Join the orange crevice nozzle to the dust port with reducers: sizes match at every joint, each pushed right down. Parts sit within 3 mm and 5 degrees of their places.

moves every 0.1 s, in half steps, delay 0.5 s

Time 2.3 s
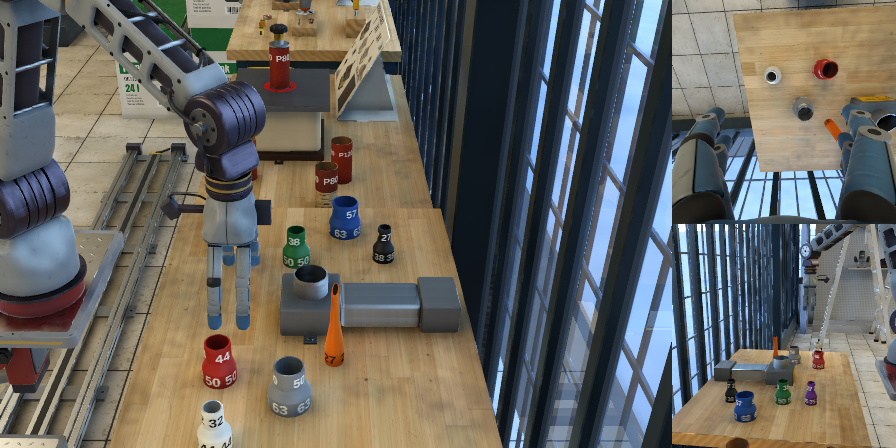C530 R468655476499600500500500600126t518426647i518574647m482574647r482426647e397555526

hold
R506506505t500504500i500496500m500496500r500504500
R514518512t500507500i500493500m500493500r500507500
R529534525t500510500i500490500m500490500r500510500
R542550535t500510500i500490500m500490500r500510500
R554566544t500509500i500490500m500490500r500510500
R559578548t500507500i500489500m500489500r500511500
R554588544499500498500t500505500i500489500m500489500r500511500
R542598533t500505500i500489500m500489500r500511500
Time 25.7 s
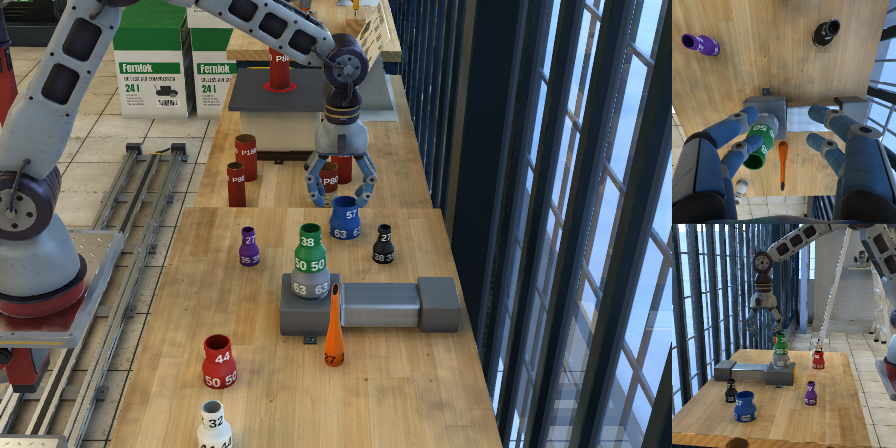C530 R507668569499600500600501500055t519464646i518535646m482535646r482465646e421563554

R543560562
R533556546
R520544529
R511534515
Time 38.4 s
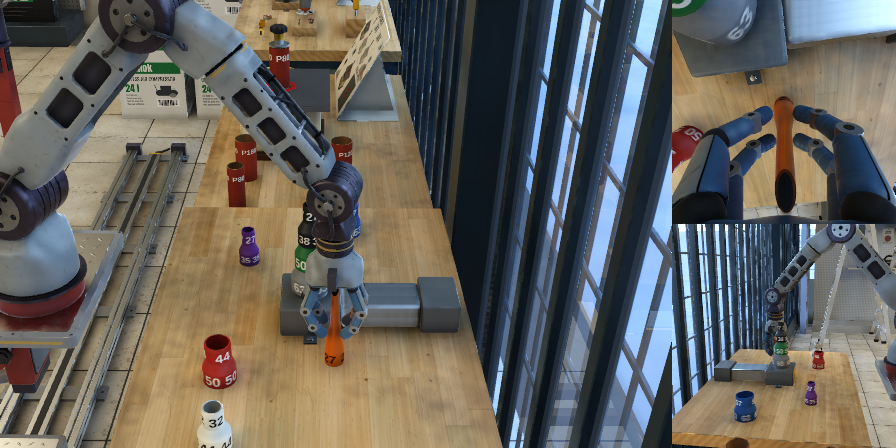C530 R503702517500600500600500491017t519482646i518515645m482516645r482485646e436573531

Rt500505500i500495500m500495500r500505500
Rt500505500i500495500m500495500r500505500
Rt500505500i500495500m500495500r500505500
Rt500499500i500500499m500495500r500505500
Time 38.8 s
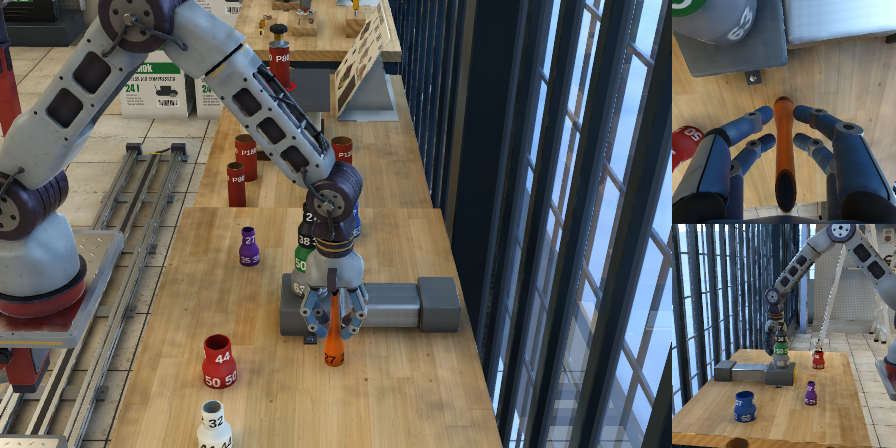C530 R503702517500600500600500491019t519482646i518517646m482518647r482483646e436573531

Rt500499500m500495500r500505500
Rt500504498i500494498m500496498r500504498
Rt500509497i500488497m500492496r500509496
R500498500t500511496i500486495m500489494r500511494
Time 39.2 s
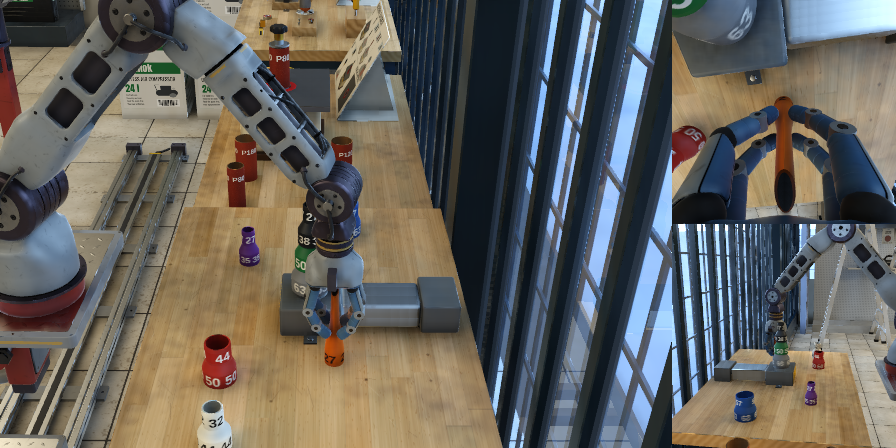C530 R503702517500600500600500491009t519487647i518513647m482512647r482489647e436573531

R500488500m500490495r500510495
R500474500
R500456500i500486495m500492497r500508497
R500440500
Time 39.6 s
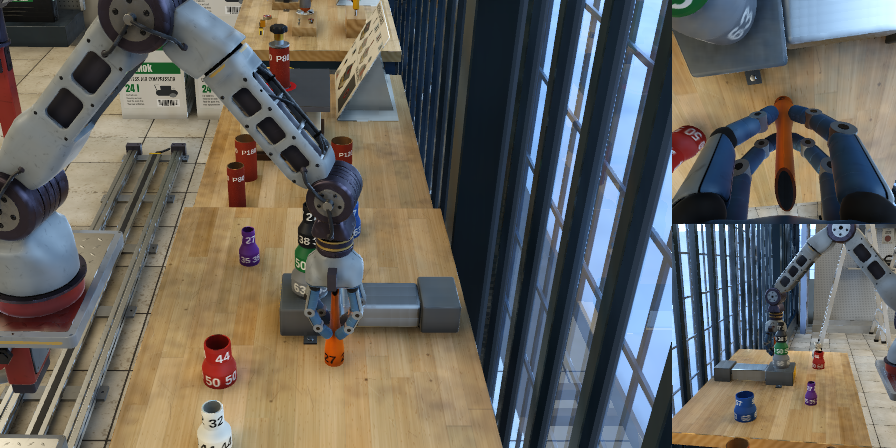C530 R503702517500600500600500491009t519487647i518512646m482510647r482491647e436573531

R500426500
R498424501498500501500
R499430503
R501442502
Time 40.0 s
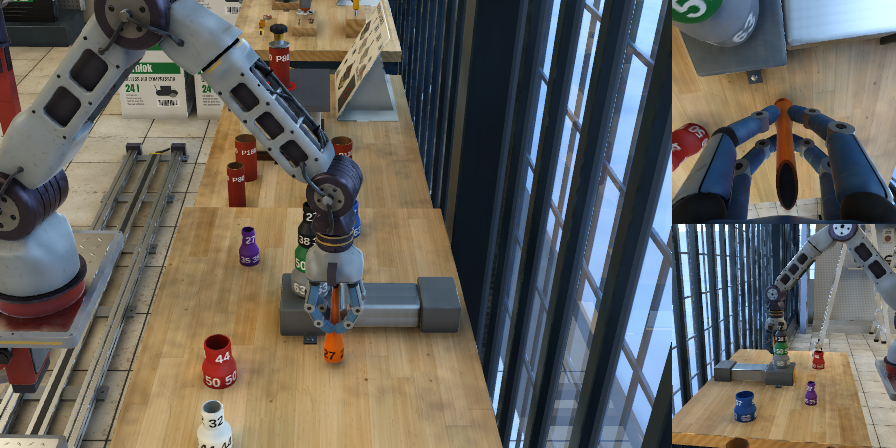C530 R503698517500600500600500491007t519489647i518512647m482508645r482493645e434572532

R500460500
R500472500
R500486500
hold
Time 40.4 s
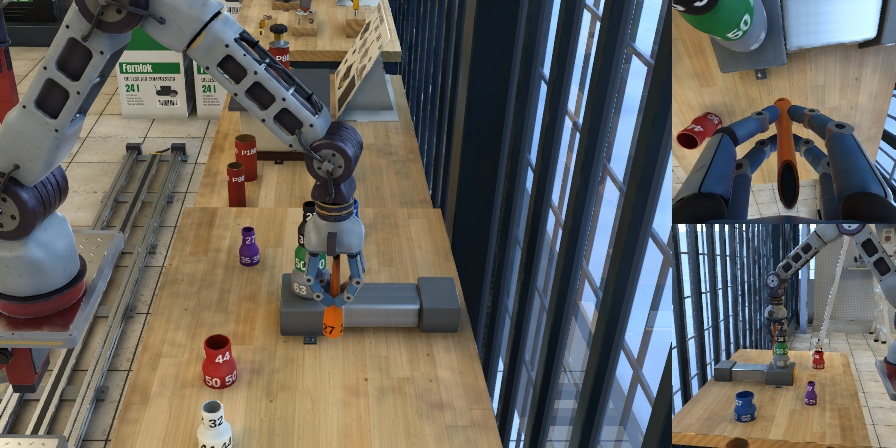C530 R503684517501600500600499491007t519488647i518511647m482508646r482493646e427567533

hold
R500488500
R500470500
R501448502
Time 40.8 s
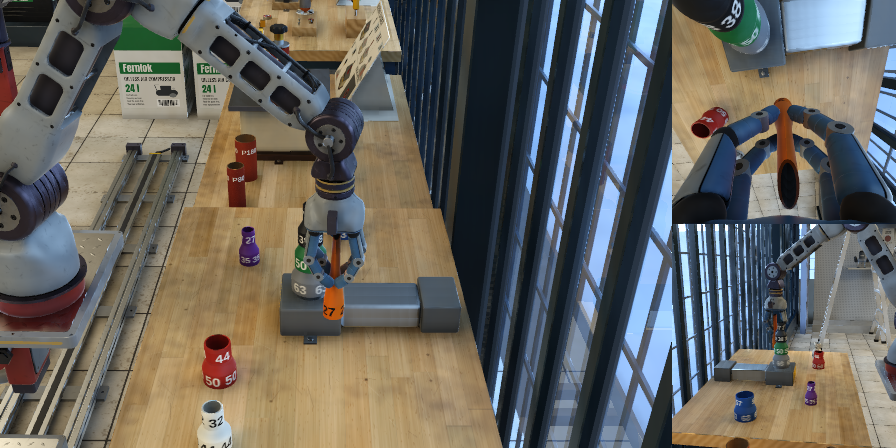C530 R503676517500600499600500491007t519488647i518511647m482508646r482493646e423564534

R499434504
R497416509t499510496i500486494m500493497r500507497
R492404515
R489400526
R485406540
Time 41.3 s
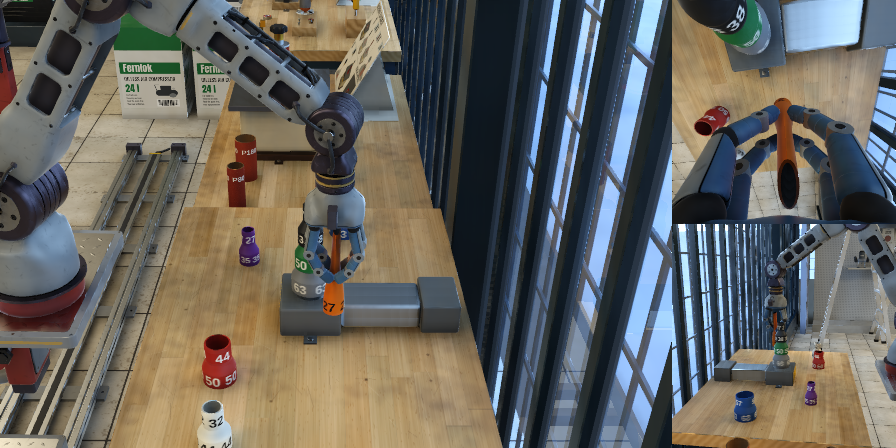C530 R503673517500600499600500491007t519488647i518511647m482508646r482493646e422563535

R479422559503500501500t500511495i500484493m500492497r500509496
R475438573t500510496i500486494m500494498r500507497
R471454582
R471466582m500493497
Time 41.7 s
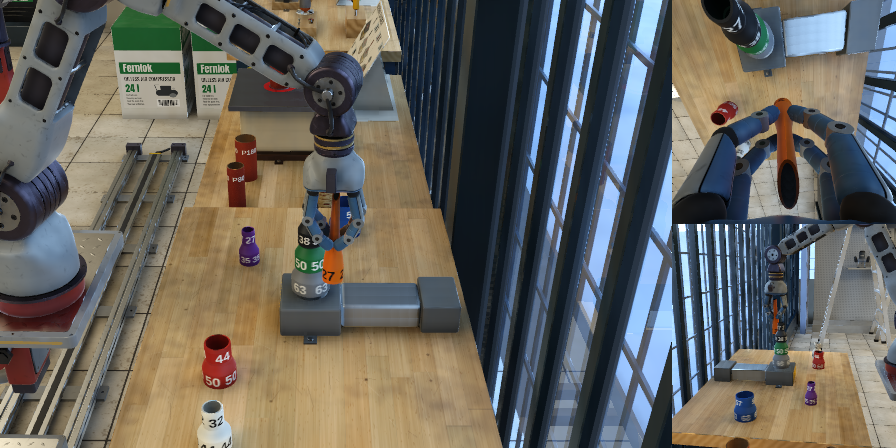C530 R502657519500600499600500491007t519488647i518511647m482508646r482493646e415560537

R475480573
R479490559
R485502540
R493508523
